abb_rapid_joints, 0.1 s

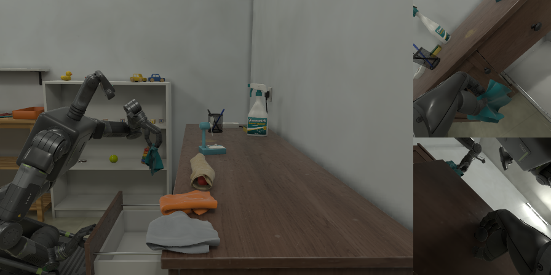R joints 3 27 -58 82 -140 -94 127, 299 -135 422, 99 -3 -12, 13 17 98, 53, tips 15 15 124, 22 84 125, 4 80 125, -13 79 122, -27 82 109. L joints 100 55 -42 139 71 -105 62, 487 197 747, 0 0 -100, -99 14 0, 0, tips 15 -42 122, 21 -56 125, 4 -56 125, -13 -52 121, -28 -53 110. Torso joints 16. Base. Camera 662 -1463 1108, 6 98 -18, 100 -6 1
T_ROB_R: MoveAbsJ [3.3,27.5,-58.3,82.4,-139.7,-93.7,127.1], vmax, fine, tool0;
T_ROB_R: g_MoveTo 52.6;
T_ROB_R: Set_thumb [14.9,14.5,124.3];
T_ROB_R: Set_index [21.7,84.5,125.1];
T_ROB_R: Set_middle [4.1,79.7,125.0];
T_ROB_R: Set_ring [-12.9,79.3,121.9];
T_ROB_R: Set_little [-27.2,82.0,108.9];
T_ROB_L: MoveAbsJ [100.0,54.9,-41.8,138.9,70.8,-105.3,61.6], vmax, fine, tool0;
T_ROB_L: g_MoveTo 0.0;
T_ROB_L: Set_thumb [15.0,-41.7,122.4];
T_ROB_L: Set_index [20.6,-55.9,125.1];
T_ROB_L: Set_middle [4.3,-56.4,124.8];
T_ROB_L: Set_ring [-12.9,-51.8,121.3];
T_ROB_L: Set_little [-27.6,-52.8,109.5];
Set_torso [15.6];
Set_base [0.0,0.0,0.0];

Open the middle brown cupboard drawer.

T_ROB_R: MoveAbsJ [2.1,29.0,-58.3,83.3,-139.5,-94.6,127.4], vmax, fine, tool0;
T_ROB_R: g_MoveTo 50.0;
T_ROB_R: Set_thumb [14.2,14.2,124.2];
T_ROB_R: Set_index [21.5,80.6,125.2];
T_ROB_R: Set_middle [4.2,79.2,125.1];
T_ROB_R: Set_ring [-13.0,79.5,122.0];
T_ROB_R: Set_little [-27.1,82.1,108.9];
T_ROB_L: MoveAbsJ [100.1,54.9,-41.8,139.0,70.9,-105.4,61.6], vmax, fine, tool0;
T_ROB_L: Set_thumb [16.8,-56.4,116.4];
T_ROB_L: Set_index [20.5,-46.5,121.3];
T_ROB_L: Set_middle [3.9,-51.8,122.8];
T_ROB_L: Set_ring [-12.9,-51.6,121.2];
T_ROB_L: Set_little [-27.5,-53.2,109.5];
Set_base [-0.1,0.0,0.0];
